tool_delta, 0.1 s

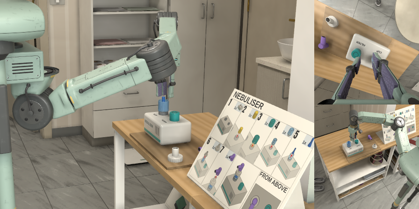R 39 437 1794, 1 100 0, -72 0 70, 32. Camera 624, 0 26 97, 100 -2 0

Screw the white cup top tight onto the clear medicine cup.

R530461517500501498500
